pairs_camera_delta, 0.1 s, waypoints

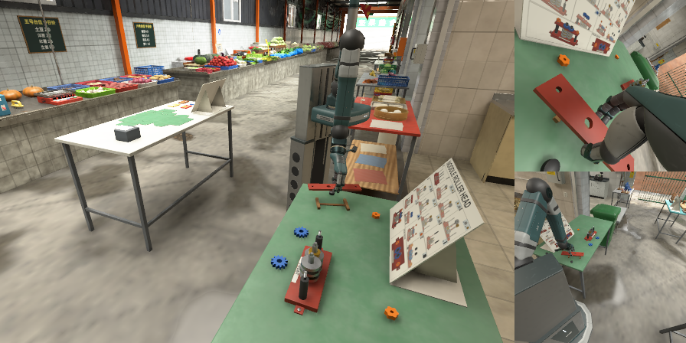R 334 63 1203, -17 89 42, -3 42 -91, 43, tips 15 17 125, 23 75 126, 6 75 125. Base. Camera 652, 1 -90 -44

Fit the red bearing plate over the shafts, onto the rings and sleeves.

position x=+0 y=+0 z=+0 rotation rx=+0.0 ry=+0.0 rz=+0.1 grip=-14 thumb thumb_x=+1 thumb_y=+15 thumb_z=-2 index index_x=-1 index_y=-7 index_z=-1 middle middle_x=+0 middle_y=-7 middle_z=-1 | base forward=-40 left=-3 turn_left=+7.5
